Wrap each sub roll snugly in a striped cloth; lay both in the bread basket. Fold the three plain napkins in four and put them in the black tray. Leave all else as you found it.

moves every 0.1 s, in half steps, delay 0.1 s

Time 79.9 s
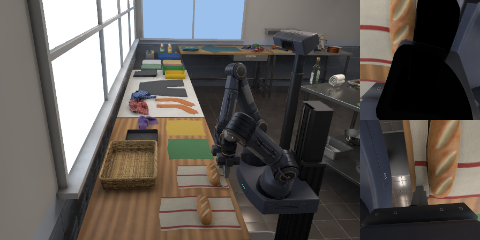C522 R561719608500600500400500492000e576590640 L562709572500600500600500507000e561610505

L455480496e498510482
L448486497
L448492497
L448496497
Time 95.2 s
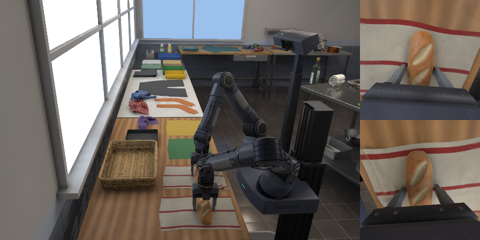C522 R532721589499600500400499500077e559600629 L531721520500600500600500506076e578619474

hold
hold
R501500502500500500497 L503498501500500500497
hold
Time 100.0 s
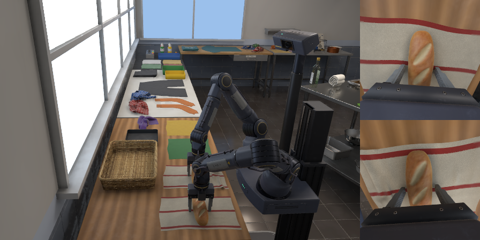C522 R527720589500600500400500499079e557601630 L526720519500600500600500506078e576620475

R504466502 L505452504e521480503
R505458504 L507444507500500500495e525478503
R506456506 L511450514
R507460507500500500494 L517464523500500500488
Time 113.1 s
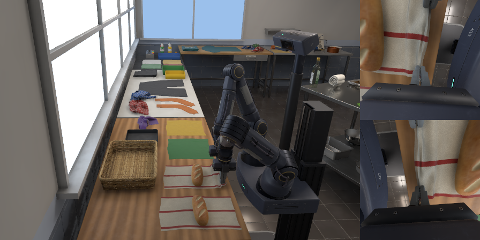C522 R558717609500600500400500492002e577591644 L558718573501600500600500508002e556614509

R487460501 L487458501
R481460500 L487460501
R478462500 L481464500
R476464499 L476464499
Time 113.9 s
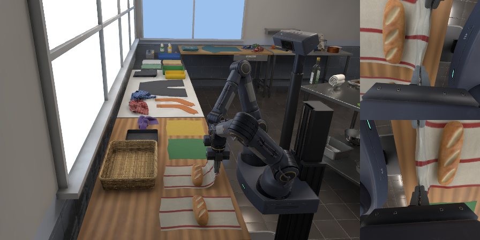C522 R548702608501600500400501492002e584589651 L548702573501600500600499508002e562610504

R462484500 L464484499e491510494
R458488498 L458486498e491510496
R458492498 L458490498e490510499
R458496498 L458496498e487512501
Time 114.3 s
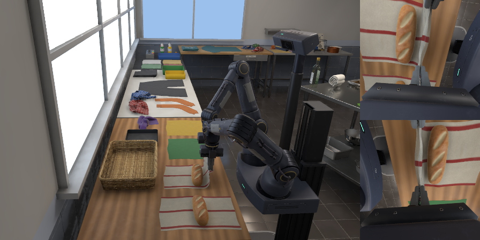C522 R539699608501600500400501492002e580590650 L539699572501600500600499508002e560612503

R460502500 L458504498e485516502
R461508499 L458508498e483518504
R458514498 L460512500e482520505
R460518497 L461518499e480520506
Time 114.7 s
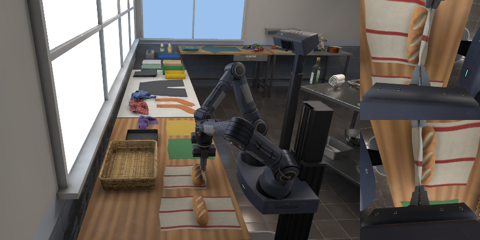C522 R530700608501600500400501492002e574592648 L530700572501600500600499508002e556616504

R467522497 L468522499e480522506
R473524498 L471524499
R478530502 L477530501
R481536503 L481536500
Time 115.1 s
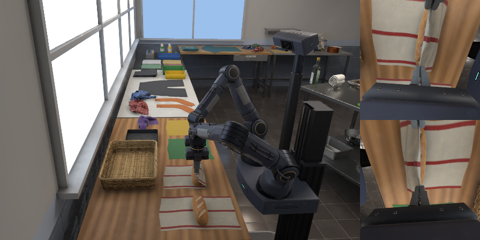C522 R523706607501600500400501492002e567596645 L523705572501600500600499508002e552620505

R487536501 L488536500
R493530497 L493532500
R499522498 L497522499
R500516500 L500516500
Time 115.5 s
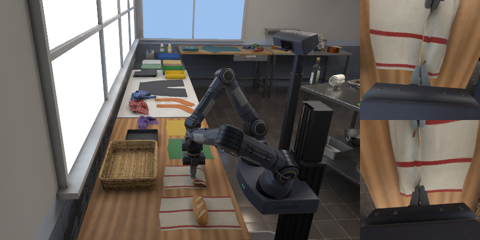C522 R520713607501600500400501492002e561599643 L520713572501600499600499508002e549624506

R503508501
hold
L503502498
hold
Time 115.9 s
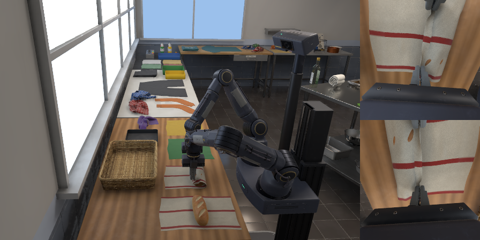C522 R520715607501600500400501492002e561599643 L520714572500600500600500508002e549624506

hold
R498496501501500502500 L502502499
R496494500501500502510 L499500498501500502508
R497494499501500502508
hold
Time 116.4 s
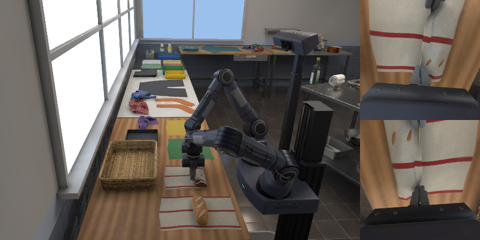C522 R519714607500600500400500492002e561599643 L520714572500600500600500508002e549624506

hold
hold
hold
hold
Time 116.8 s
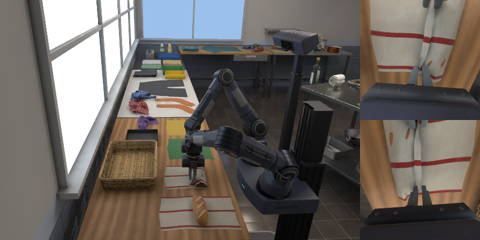C522 R519714607500600500400500492010e561599643 L520714572500600500600500508010e549624506

R494502499 L496500500
R490504499 L490504499
R488506500 L487506499500500500503
R490506499498500501503 L490506499
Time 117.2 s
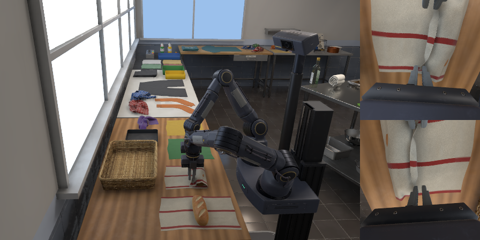C522 R517715607500600500400500492010e560600642 L518715571500600500600500508010e548625506

R493510500 L493508500
R494512499 L494512499
R494514499 L494514499500500500503
R497512499 L497514499
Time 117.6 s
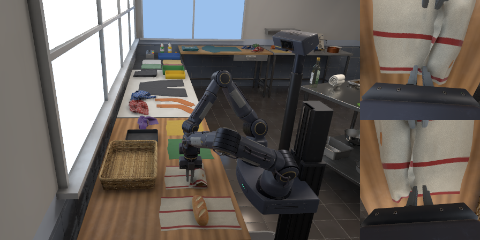C522 R516717607499600500400499492013e557602642 L516717571500600500600500508013e547627507

R500508500 L500508500
hold
hold
hold
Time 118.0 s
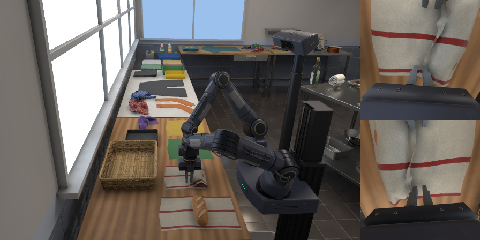C522 R515719607499600500400499492013e556602641 L516719571500600500600500508013e547627507

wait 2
R496494500 L496494500
R487490499502500499506 L487490499498500501505e496508498
R478486500 L480486498e494508499
R470484498500502500509 L472484497500500500508
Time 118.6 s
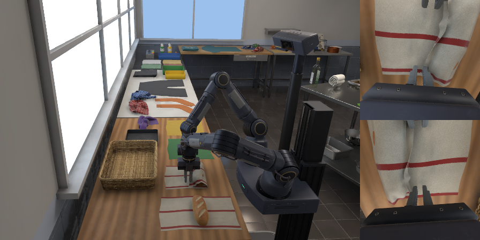C522 R512717607500600500400500492013e556603641 L513717571500600499600500508016e546628507

R462484500 L463482498
R457488499500500500506 L458486498
R452490500 L456490497
R451492498 L455492496500500500504
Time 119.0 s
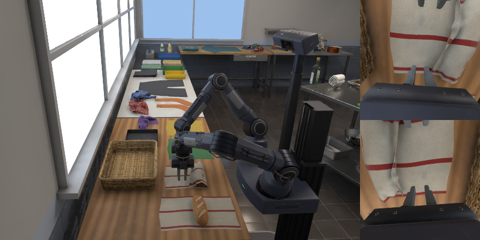C522 R503714607500600500400500493024e553605641 L504715570500600500600500508021e545630509

R454494498 L456494495
R461496499 L462494496
R471498499 L473498498
R481498500500500500503 L483498499
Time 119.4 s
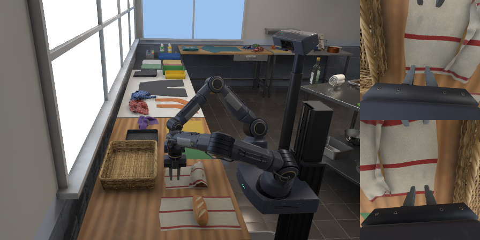C522 R494714606500600500400500493024e549609640 L496714570500600500600500508025e543632511

R491498501 L492498498
hold
R500498500
hold
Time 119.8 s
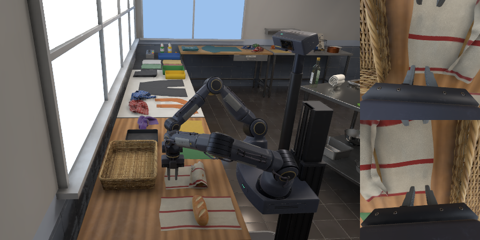C522 R493714606500600500400500493027e548610640 L494714569500600500600500507025e542633511

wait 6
R500502500 L500502500
R500506500 L497506499
R497512499 L494512499
R494516499 L492516498
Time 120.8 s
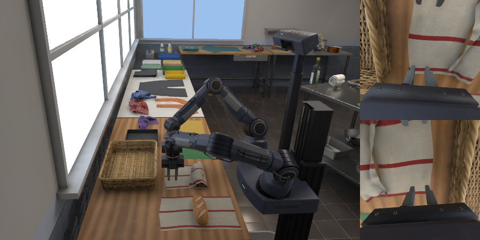C522 R492715606500600500400500493027e547611639 L494715569500600500600500508025e542634512

R490520499 L489520498
R490522499 L489522498
R490522499 L490522499
R494518499 L490518499e492522503
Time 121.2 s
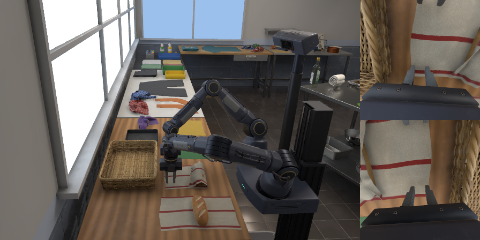C522 R490719606500600500400500493027e544614638 L491719569500600500600500507025e540637513

R496512500 L493512500e493520500
R497508499 L497508499
hold
hold
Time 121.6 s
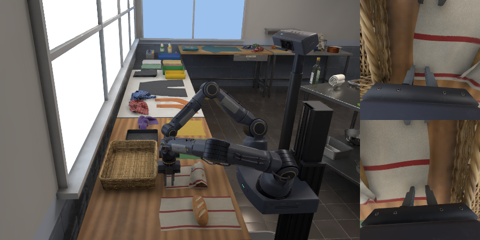C522 R489722606500600500400500493027e543616638 L490722569500600500600500508025e539640513

hold
L502500499
R502502499 L502502499
hold
R503504501500500500497 L503504501
R503504501500500500490 L503504501500500500490
L502504499500502500490
L502504499500502500490
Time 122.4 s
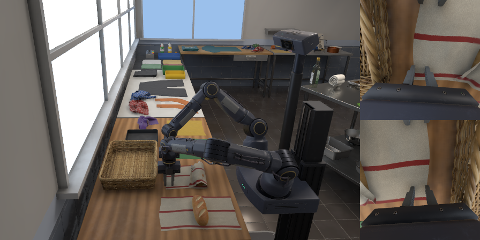C522 R489722606500600500400500493024e543616638 L490722569500600500600500507023e539640513

L502506499500500500500
R503504501 L503504501
hold
R503506501500500500492 L503504501500500500493
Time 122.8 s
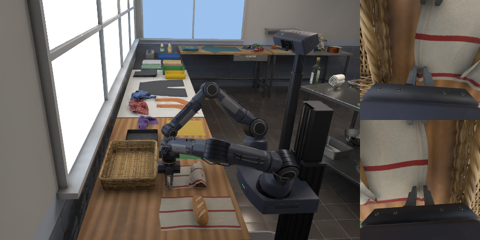C522 R489722606500600500400500493017e542616638 L490722569499600500600501507015e539640513

R503504501
hold
hold
hold
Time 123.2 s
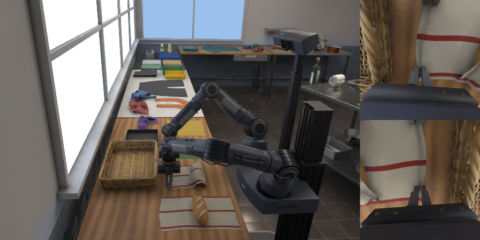C522 R489722606499600500400499493008e543616638 L490722569499600500600501507007e539640513

hold
R503506501500500500495 L502504499499500498495
hold
R503504501
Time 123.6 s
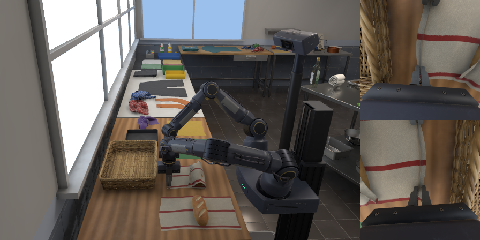C522 R489722606499600500400499493008e543616638 L490722569500600500600500507002e539640513

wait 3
L503506501
hold
L502504499
hold
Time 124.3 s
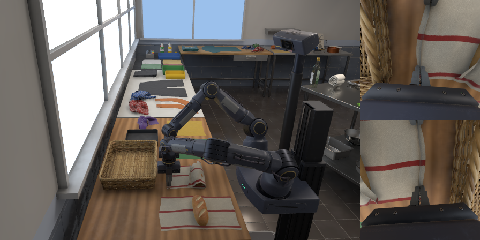C522 R489722606499600500400499493002e543616638 L490722569500600500600500507002e539640513

hold
R506498501501498497500 L504498500
R508492502 L506490498
R510480501 L509478499
R513468499 L509468499
R516460499 L513460499
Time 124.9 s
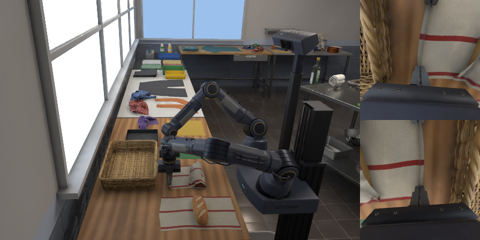C522 R490720606500600500400500492002e545613639 L490719569500600500600500507002e540637512

R517458501 L517458501
R519456500 L519456500
R520458502 L521460499
R524460501 L526460500
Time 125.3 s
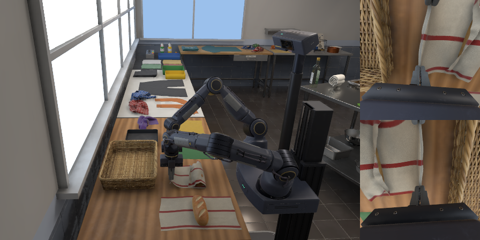C522 R493711606500600500400500492002e550608640 L494711569500600500600500507002e543631511

R527462502 L527462502
R532464501 L532464501e515482486
R532464501 L534466502
R536468501 L536468501
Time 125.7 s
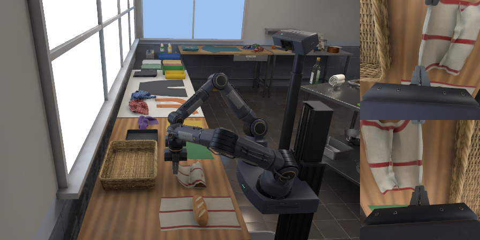C522 R499703606500600500400500492002e556602643 L500703569500600500600500507002e547626508

R538470504 L539472501
R540476503 L540476500502500499500
R542480502 L542480502
R544484503 L543484501
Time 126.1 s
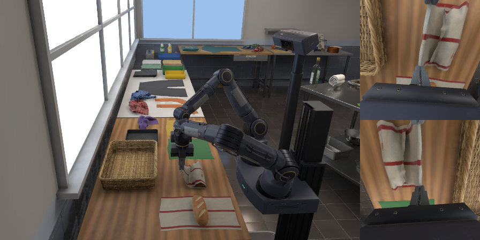C522 R507697607500600500400500492002e563598645 L508697570500600501600500507002e551621506

R545486504 L546486502
R545490504 L546490502
R547492503 L547494503
R547498503 L546498502e514490491
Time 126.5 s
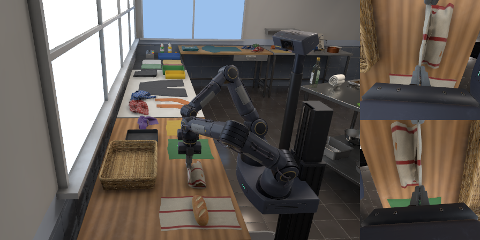C522 R516695608500600500400500492002e570594647 L517695570500600501600500507002e555616504

R547502503 L548502500e511492491
R547506503 L549508502e510492494
R547510503 L547512503e510490496
R547516503 L544516503e508492497
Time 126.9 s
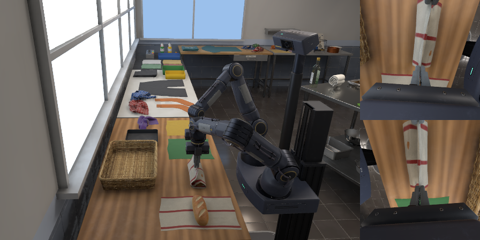C522 R526696608500600500400500492002e576592649 L527696571500600501600500507002e558614503

R543518504 L542518502e506494498
R537520502 L539520501e502498499
R534524502 L533524500e500502500
R532530501 L531530500e495506503
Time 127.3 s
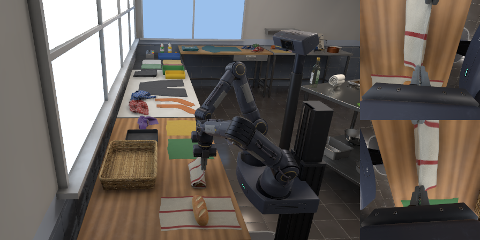C522 R534700609500600500400500492002e578591650 L535700572500600501600500507002e559613502

R527536502 L527538502e489508505
R520540502 L519542500e485512507
R513542501 L512542500e484516508
R504540500 L506538498e483518506
